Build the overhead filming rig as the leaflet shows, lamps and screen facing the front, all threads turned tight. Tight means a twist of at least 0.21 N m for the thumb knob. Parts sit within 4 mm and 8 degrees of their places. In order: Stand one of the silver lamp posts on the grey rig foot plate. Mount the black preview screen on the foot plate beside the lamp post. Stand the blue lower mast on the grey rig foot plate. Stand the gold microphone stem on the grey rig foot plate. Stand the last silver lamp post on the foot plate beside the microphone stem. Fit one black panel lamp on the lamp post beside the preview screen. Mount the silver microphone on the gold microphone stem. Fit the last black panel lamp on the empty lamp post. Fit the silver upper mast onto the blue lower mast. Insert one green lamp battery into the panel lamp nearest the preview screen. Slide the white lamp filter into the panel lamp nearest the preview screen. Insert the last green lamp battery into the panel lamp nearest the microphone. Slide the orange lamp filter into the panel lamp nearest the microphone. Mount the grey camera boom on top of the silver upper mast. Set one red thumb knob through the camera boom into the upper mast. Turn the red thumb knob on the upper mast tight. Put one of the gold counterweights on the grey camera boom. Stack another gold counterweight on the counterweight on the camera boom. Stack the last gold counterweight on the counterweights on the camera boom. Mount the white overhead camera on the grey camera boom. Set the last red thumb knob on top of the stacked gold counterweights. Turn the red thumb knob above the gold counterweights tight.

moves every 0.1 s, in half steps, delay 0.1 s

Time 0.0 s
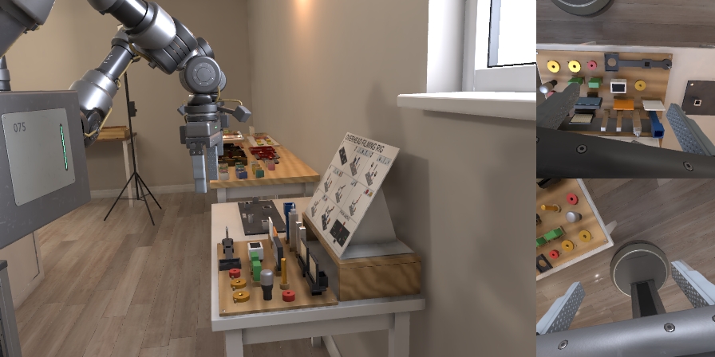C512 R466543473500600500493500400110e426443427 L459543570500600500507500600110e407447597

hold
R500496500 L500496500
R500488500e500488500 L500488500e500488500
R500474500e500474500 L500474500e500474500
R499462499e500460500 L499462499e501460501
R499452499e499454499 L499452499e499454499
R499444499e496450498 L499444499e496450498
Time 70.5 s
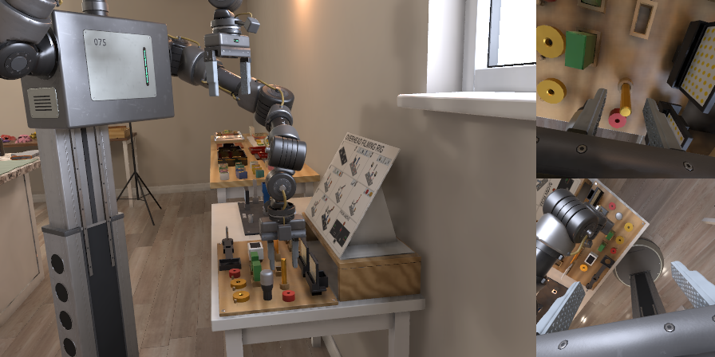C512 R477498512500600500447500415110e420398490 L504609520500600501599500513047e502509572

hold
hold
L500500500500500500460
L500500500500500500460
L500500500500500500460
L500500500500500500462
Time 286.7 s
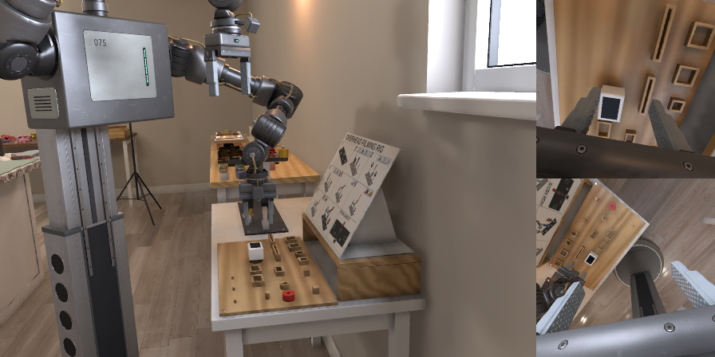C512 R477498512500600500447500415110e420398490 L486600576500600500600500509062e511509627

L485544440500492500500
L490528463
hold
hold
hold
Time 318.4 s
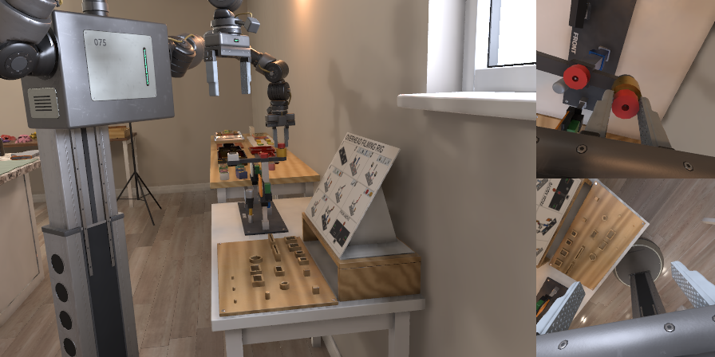C512 R477498512500600500447500415110e420398490 L508554697500600500600500501031e458448699

L497500500501624501500
L497500500501626501500e509490495
L497500500500624503500
L499500501500624503500
L499500501501624501500
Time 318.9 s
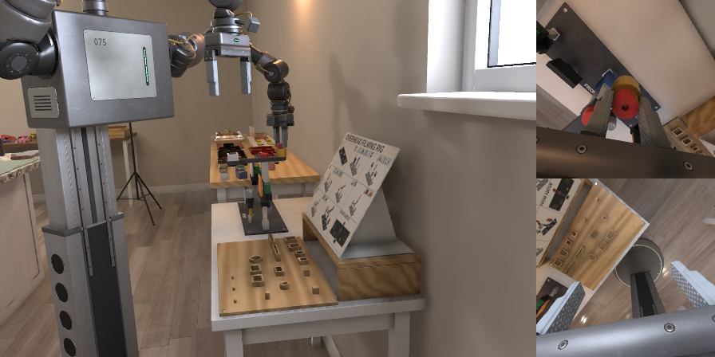C512 R477498512500600500447500415110e420398490 L508554697500600500551500414031e460444698

L499500501501622501500
L497500500501624501500
L497500500501624501500
L497500500500626500500e509488492
L499502501500626500500
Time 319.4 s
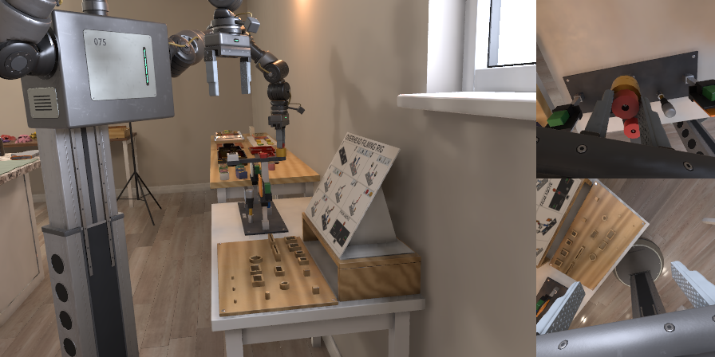C512 R477498512500600500447500415110e420398490 L508554697500600501451501413031e463440695

L500502500501624501500
L499502499501622501500
L499502499500616503500
L499500501499578501500
L499500501499536501500
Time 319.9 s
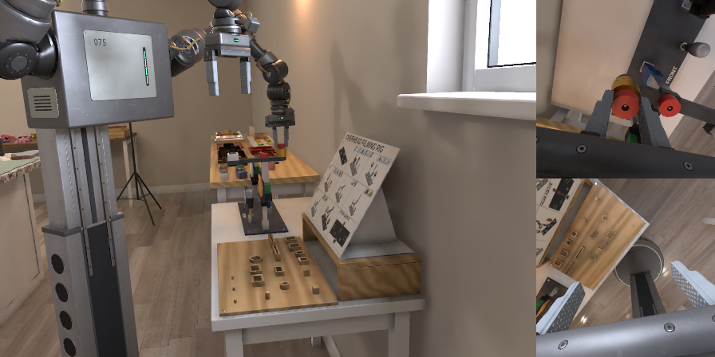C512 R477498512500600500447500415110e420398490 L508554697500600501401501488031e466437692

hold
hold
L499500499
L499500499500490500510
L499500499500474500509
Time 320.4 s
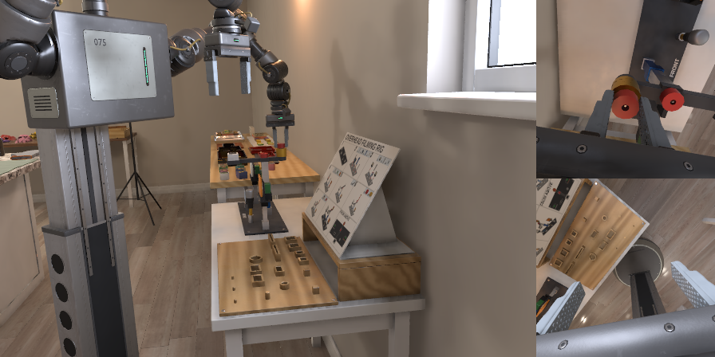C512 R477498512500600500447500415110e420398490 L508554697501600501401501489032e466437692

L499500499500446500500
L500500500500414500500e487516512
L500500500500392500500
L500500500500384500500
L500500500499384499500
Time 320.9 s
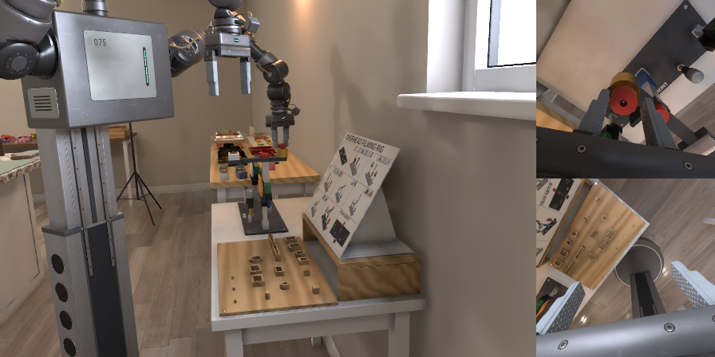C512 R477498512500600500447500415110e420398490 L507554697500600501431501428040e464440695

L501498499499384499500
L500498500500384500500
L499500499500384500500
L499500499500384500500e484518512
L499500499499384499500
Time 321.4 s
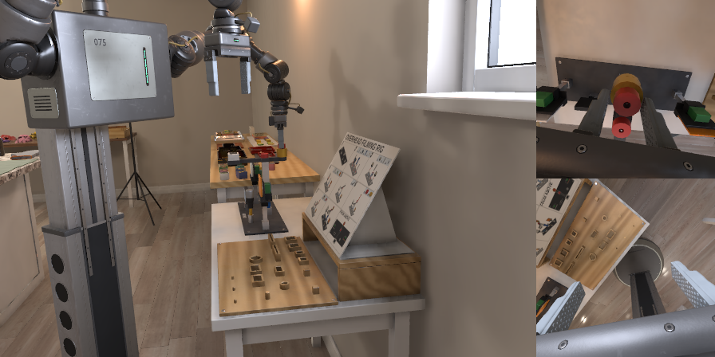C512 R477498512500600500447500415110e420398490 L508554697500600500520500402040e461443697

L500498500500384500500
L499500501500384500500
L500500500500384500500
L500500500500384500500
L501498499500384500500
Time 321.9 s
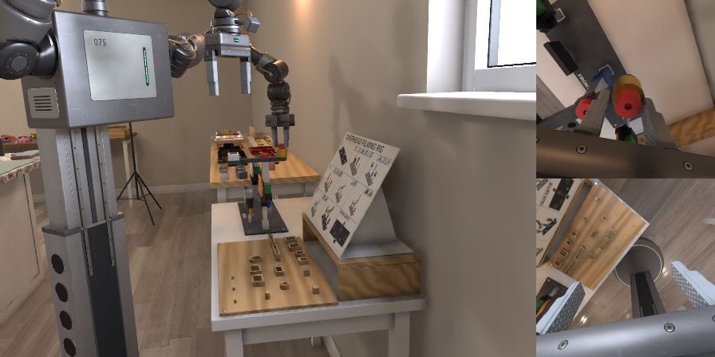C512 R477498512500600500447500415110e420398490 L508554697500600500593500462040e459446699

L500500500500384500500e488516508
L500500500499384499500
L500500500499384499500
L499498499500382500500
L499498499500384500500
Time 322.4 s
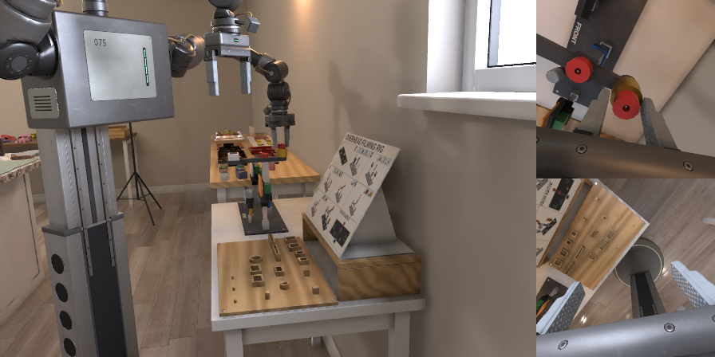C512 R477498512500600500447500415110e420398490 L508554697501600500583499555040e456450700

L499500499500384500500e494518506
L500500500500384500500
L500500500500384500500
L500500500500384500500
L499500499499384499500
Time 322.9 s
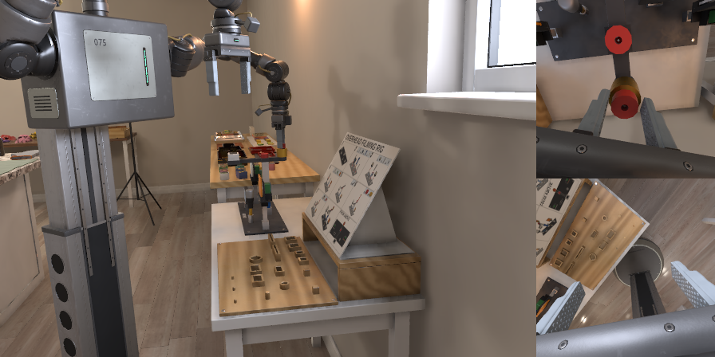C512 R477498512500600500447500415110e420398490 L508554697500600501501499600040e455453701

L499500499499384499500e491518505
L500498500500406500500
L500498500500450500500
L500500500500484500500
hold
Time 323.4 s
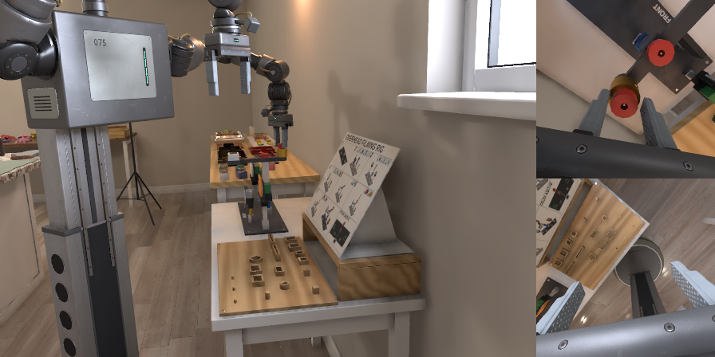C512 R477498512500600500447500415110e420398490 L508554697500600501443499582040e454456702

hold
L499498499500518500488
L499498499500540500500
L500498500500572500500
L499500501501598501500
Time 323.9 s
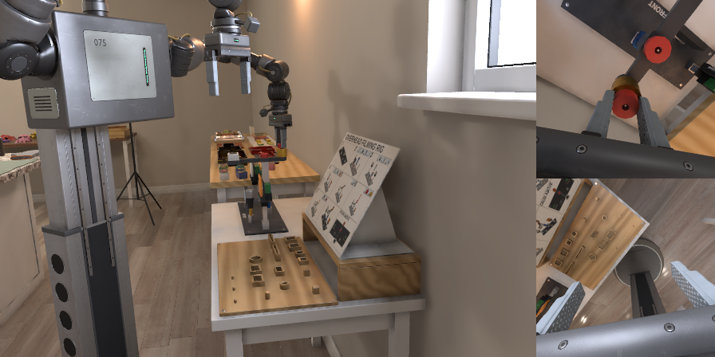C512 R477498512500600500447500415110e420398490 L508554697500600501464500593030e454455702

L499500501501612501500
L499500499501616501500
L499500499500616500500e503490497
L499500499500616500500
L499500501500616500500
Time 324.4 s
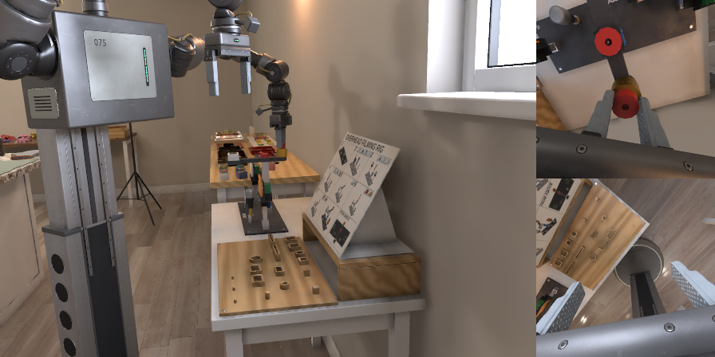C512 R477498512500600500447500415110e420398490 L508554697501600501556499583030e456451701

L499500501501616501500
L499500499501618501500
L499500499501618501500e507492496
L499500499500616503500
L499500501500616503500
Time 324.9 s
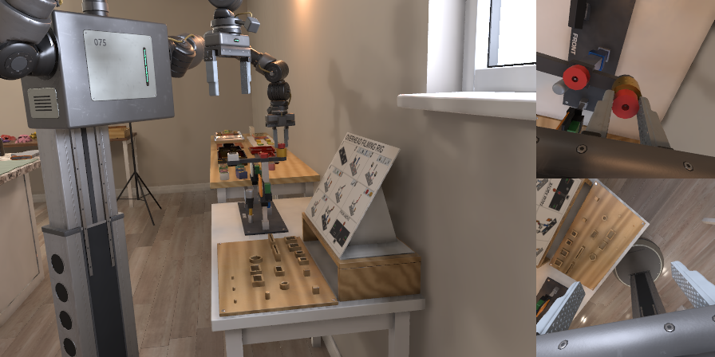C512 R477498512500600500447500415110e420398490 L508554697500600501600500500030e458448700

L499500501500616500500
L497500500500616500500
L499502499501618501500
L499502499501616501500
L500502500501616501500e509492495
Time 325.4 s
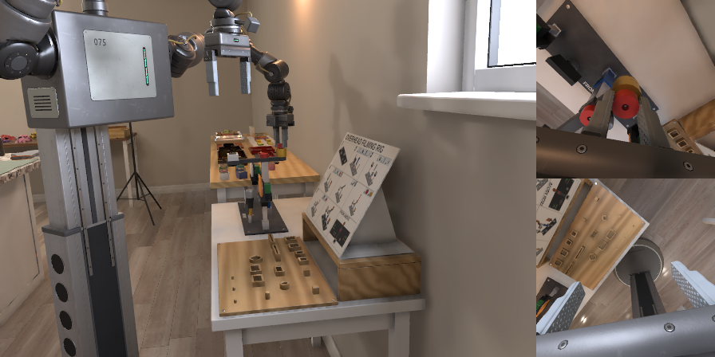C512 R477498512500600500447500415110e420398490 L508554697500600501557501418030e460444697

L499502501500616503500
L499502501499618501500
L499502501500616500500
L497502500500616500500
L497502500501616501500
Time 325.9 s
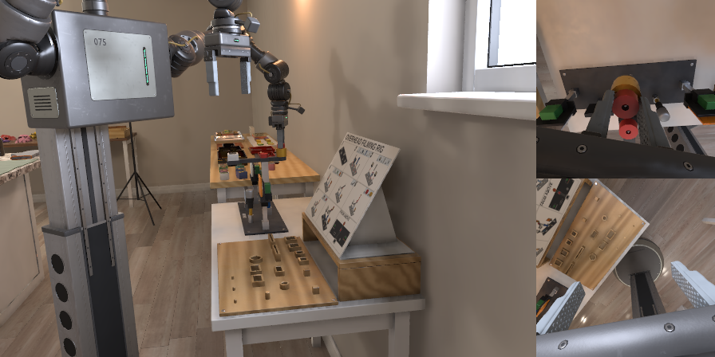C512 R477498512500600500447500415110e420398490 L508554697500600501463501407030e463441696

L497502500501616501500
L499502501501618501500e509490492
L500502500499618501500
L500502500499610501500
L499500501500572500500
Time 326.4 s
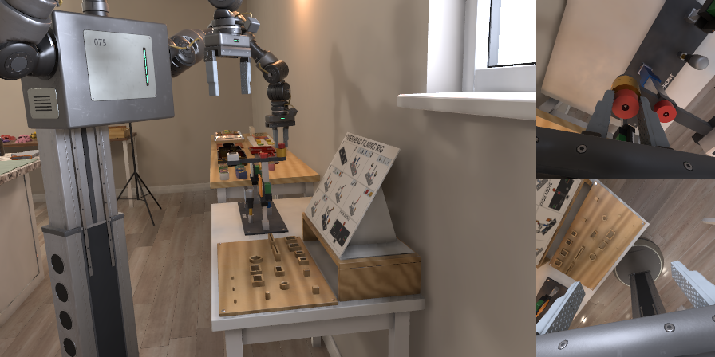C512 R477498512500600500447500415110e420398490 L508555697500600501403500477030e466438693

L497500500500532500500
hold
hold
hold
L500500500500482500511
L500500500500460500500
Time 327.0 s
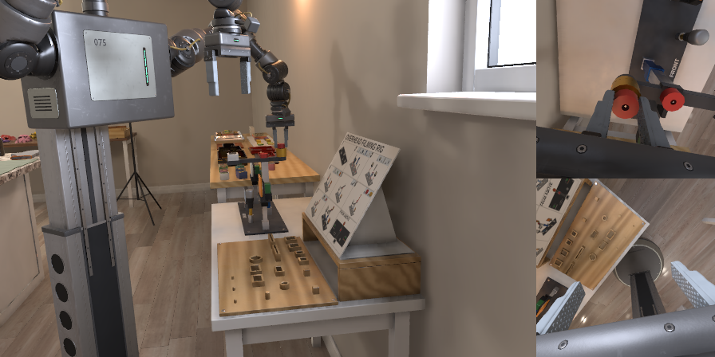C512 R477498512500600500447500415110e420398490 L508555697500600501400500491030e466437693

L500500500500428500500
L500500500500402500500
L500500500500386500500
L500500500500382500500
L500500500500382500500e483516514
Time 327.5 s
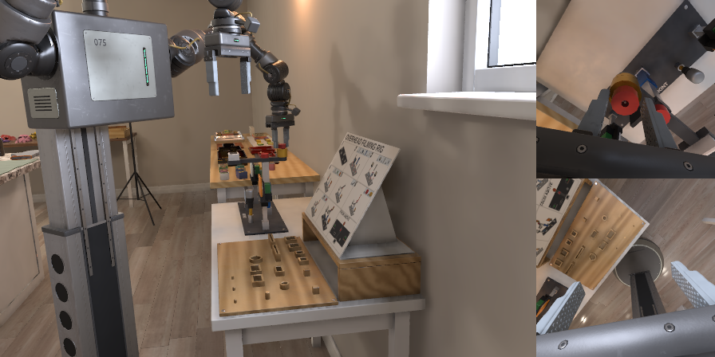C512 R477498512500600500447500415110e420398490 L508555697500600501431500428041e464440695

L499500499500382497500
L499500499500384497500
L499498499500384500500
L500498500500382500500
L500500500500382500500
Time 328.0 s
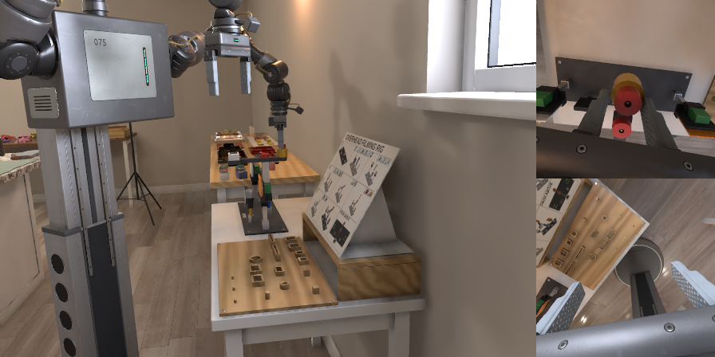C512 R477498512500600500447500415110e420398490 L507555697500600501522501402041e461444697

L500500500499382499500e487516510
L500500500499382499500
L500498500499384499500
L500500500500384500500
L500500500500384500500
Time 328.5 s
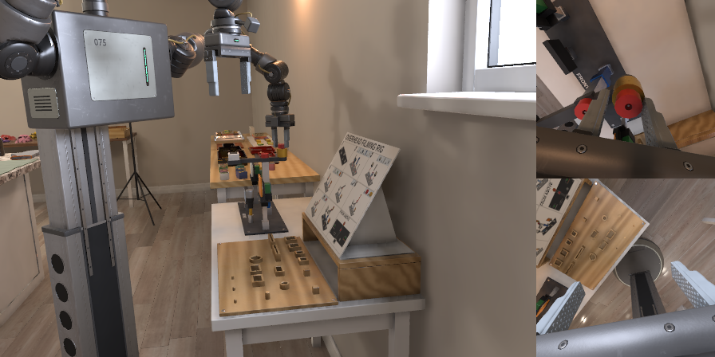C512 R477498512500600500447500415110e420398490 L508555697501600500593499464041e458447699

L500500500500382500500e487520510
L500498500500382500500
L500500500499382499500
L500500500499384499500
L499500499500384500500
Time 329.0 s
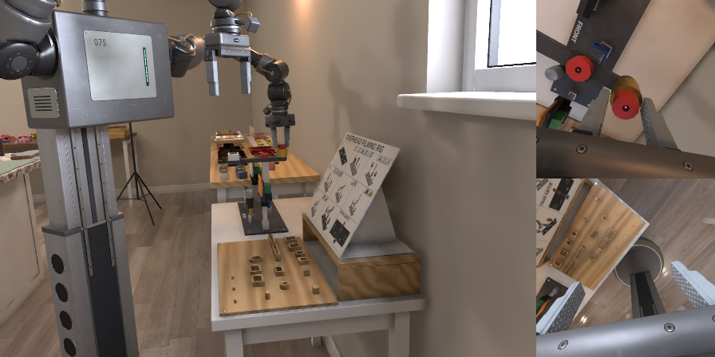C512 R477498512500600500447500415110e420398490 L508555697501600501581499559041e456451701

L499498499500384500500
L500500500500382500500
L500500500500382500500e490518507
L500500500499382499500
L500498500500384497500
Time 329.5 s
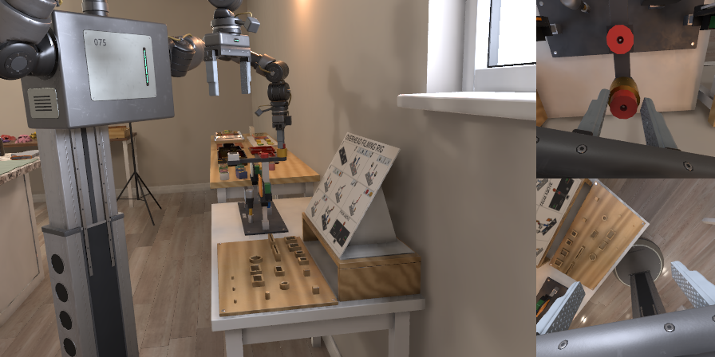C512 R477498512500600500447500415110e420398490 L508555697500600501496499600041e455455702

L499498501500390500500
L499500499500426500500
hold
hold
L500498500500500500500
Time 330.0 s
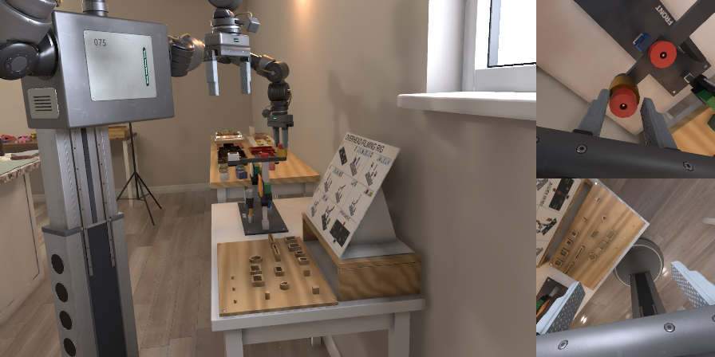C512 R477498512500600500447500415110e420398490 L508555697500600501439499579041e454456702

hold
hold
L499500499500518500488
L499500499500540500500
L500500500500572500500
L500500500501598501500
